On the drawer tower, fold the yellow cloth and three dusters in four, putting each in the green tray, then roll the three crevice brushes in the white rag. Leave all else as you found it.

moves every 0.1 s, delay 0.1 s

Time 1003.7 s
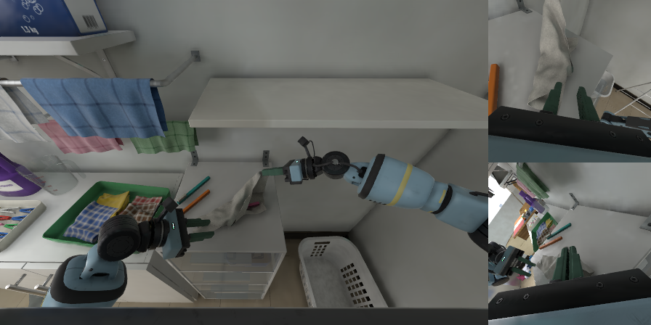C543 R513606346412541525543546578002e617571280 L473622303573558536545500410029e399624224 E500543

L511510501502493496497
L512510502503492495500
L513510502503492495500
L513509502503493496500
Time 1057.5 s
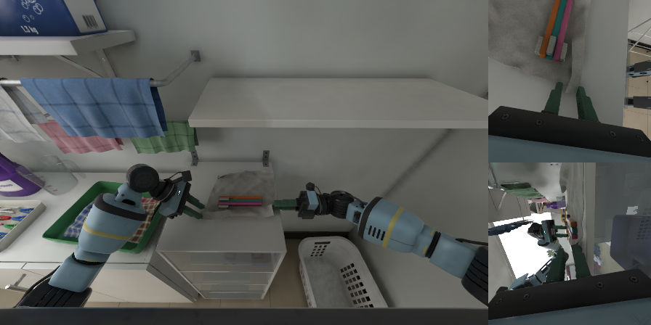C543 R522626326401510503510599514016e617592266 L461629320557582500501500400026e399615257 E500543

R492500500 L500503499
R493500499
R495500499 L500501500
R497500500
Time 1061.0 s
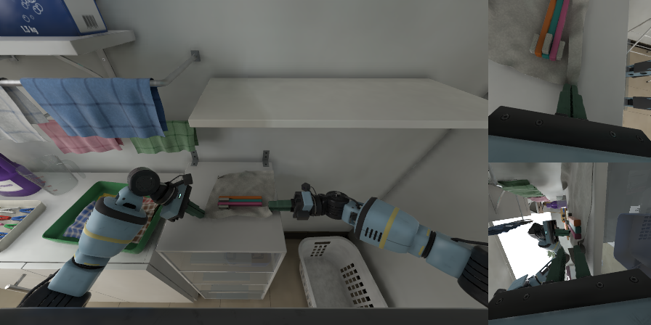C543 R518625325401510503510599514016e616592267 L461631319557582501501500400002e399615255 E500543

hold
hold
hold
hold
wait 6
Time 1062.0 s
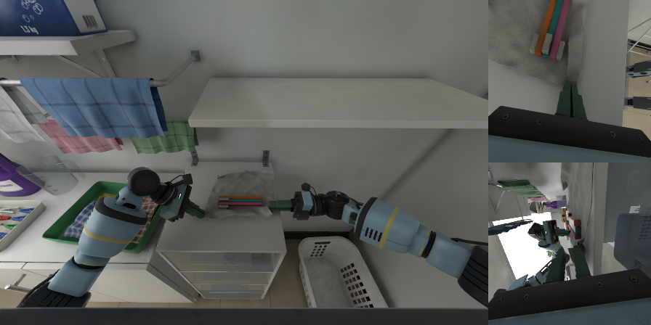C543 R518625325401510503510599514016e616592267 L461631319557582501501500400002e399615255 E500543

hold
hold
hold
hold
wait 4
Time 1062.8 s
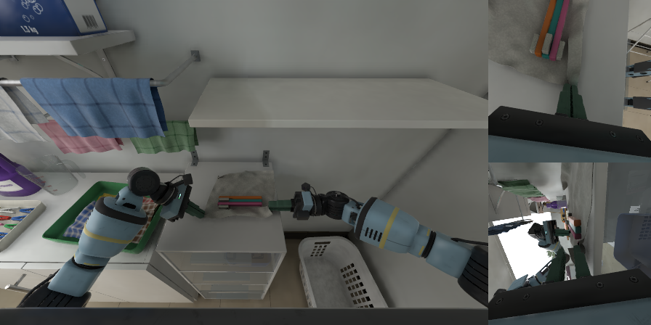C543 R518625325401510503510599514016e616592267 L461631319557582500501500400002e399615255 E500543

hold
hold
hold
hold
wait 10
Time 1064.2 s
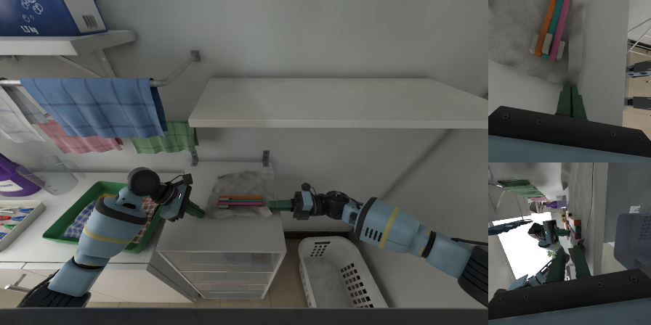C543 R518625325401510503510599514016e616592267 L461631319557582500501500400002e399615255 E500543

hold
hold
hold
hold
hold
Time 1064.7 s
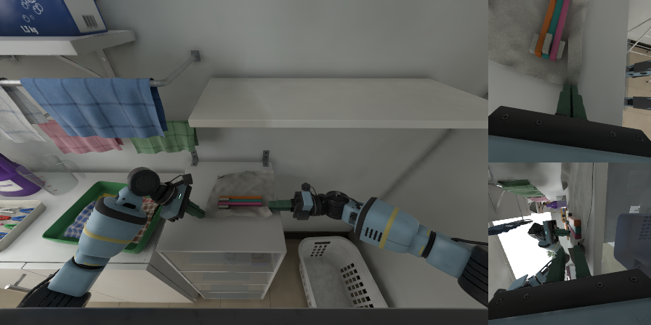C543 R518625325401510503510599514016e616592267 L461631319557582500501500400002e399615255 E500543

hold
hold
hold
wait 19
R498501500
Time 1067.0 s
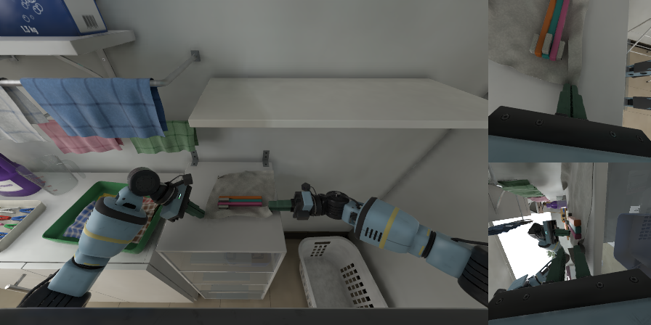C543 R518625325401510503510599514016e616592267 L462631319557582500501500400002e399615255 E500543

R496501500
R494501500
R493501500
hold
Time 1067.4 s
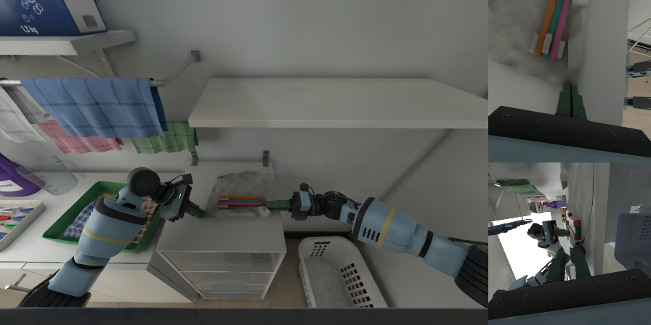C543 R516626325401510503510599514016e616593267 L462631319557582500501500400002e399615255 E500543

hold
R500500500
hold
hold
R500500500500500499484
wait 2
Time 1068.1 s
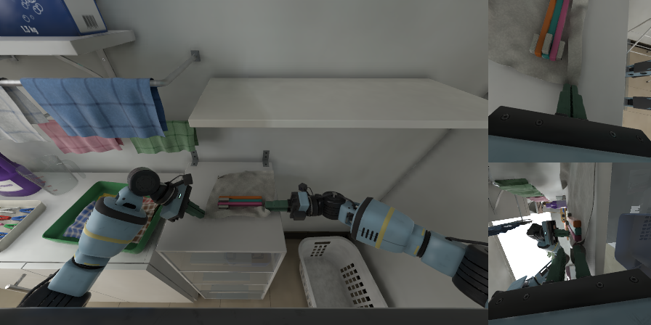C543 R515626325401511503511598514016e615593268 L462631319557582500501500400002e399615255 E500543

hold
hold
hold
hold
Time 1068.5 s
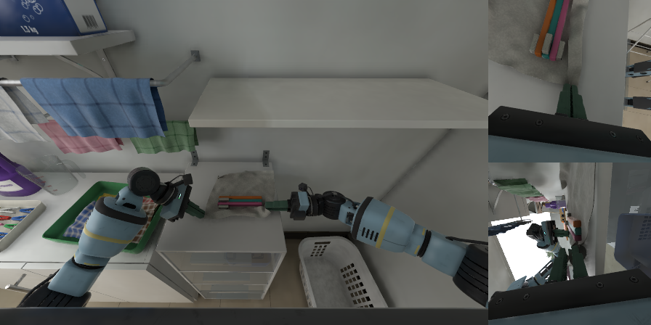C543 R515626325401511503511598514004e615593268 L462631319557582500501500400002e399615255 E500543

hold
hold
hold
hold
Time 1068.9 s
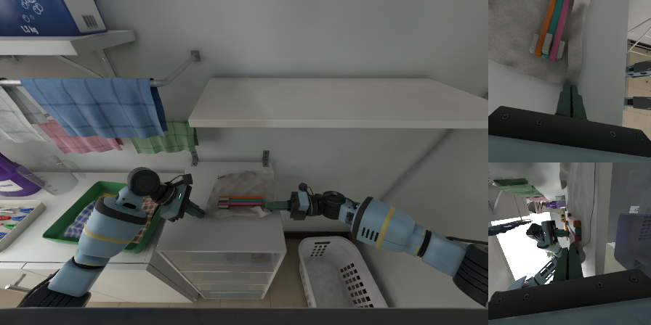C543 R515626325401511503511598514001e615593268 L462631319557582500501500400002e399615255 E500543

hold
hold
hold
hold
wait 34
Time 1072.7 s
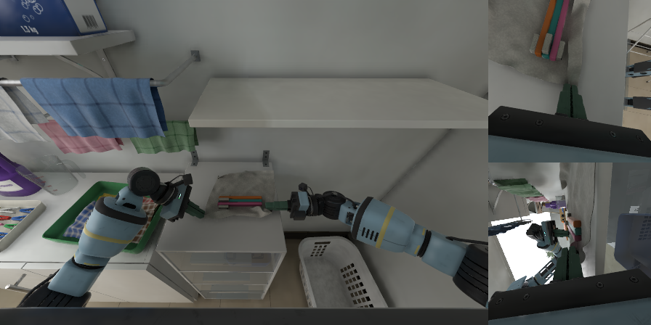C543 R515626325401511503511598514001e615593268 L462631319557582500501500400002e399615255 E500543

hold
hold
hold
hold
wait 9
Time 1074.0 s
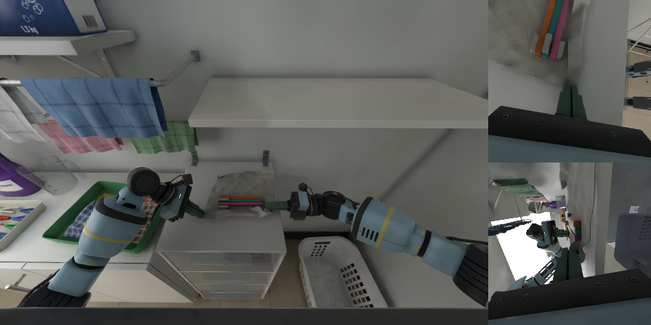C543 R515626325401511503511598514001e615593268 L462631319557582500501500400002e399615255 E500543

hold
hold
hold
hold
hold
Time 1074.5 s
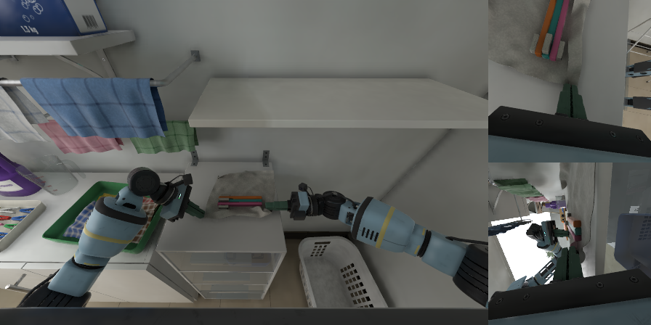C543 R515626325401511503511598514001e615593268 L462631319557582500501500400002e399615255 E500543

hold
hold
hold
hold
hold
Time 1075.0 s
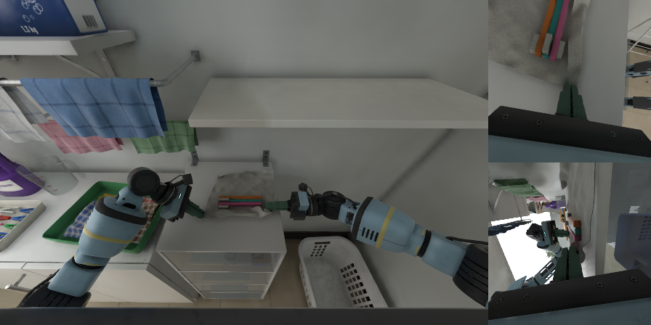C543 R515626325401511503511598514001e615593268 L462631319557582500501500400002e399615255 E500543

hold
hold
hold
hold
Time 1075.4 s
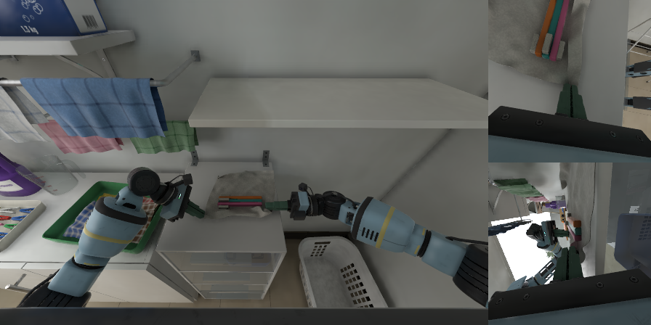C543 R515626325401511503511598514001e615593268 L462631319557582500501500400002e399615255 E500543

hold
hold
hold
hold
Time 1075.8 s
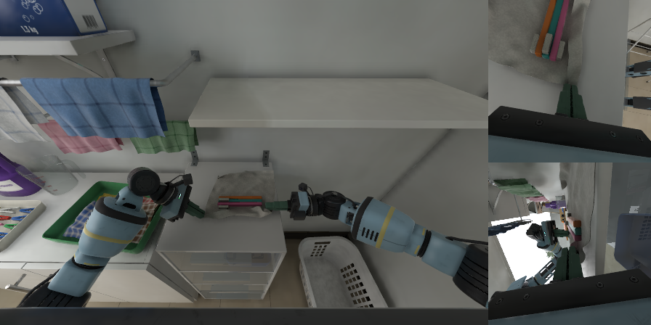C543 R515626325401511503511598514001e615593268 L462631319557582500501500400002e399615255 E500543

hold
hold
hold
hold
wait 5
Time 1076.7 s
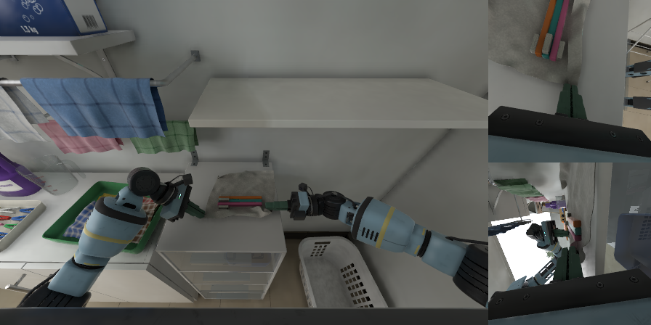C543 R515626325401511503511598514001e615593268 L462631319557582500501500400002e399615255 E500543

R500499500502499500500 L501501498500501500500
R501498499505499500500 L501500498
R502498499508499500500 L501498499501501499500
R502498498510499500500 L501496499
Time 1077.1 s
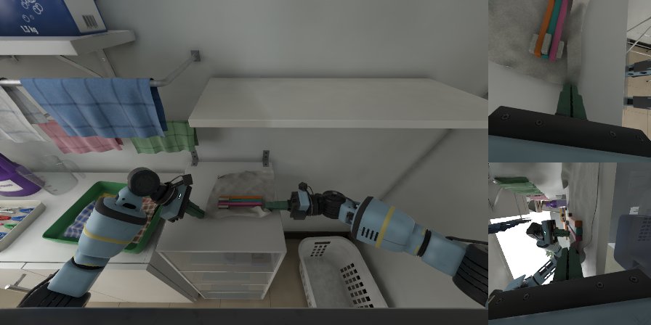C543 R515625325401511502511598517001e615593267 L462631318557582500500500400001e399615255 E500543

R502498498511499500500 L501496499501501499500
R502497497512499499500 L501496499501501499500
R502497497512498499500 L500496499501500499500
R502498497513498500500 L500497499501500499500
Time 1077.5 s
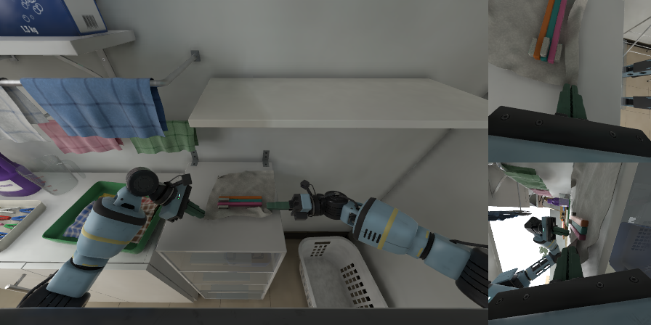C543 R516624324401511503511594533001e616593266 L462629318559581501499502400002e399615255 E500543

R502499497513499500500 L501498498501501498500
R502499496512499500500 L501498498502501498500
R502499497512498500500 L501498498
R501500496512498499500 L501498498502500499500
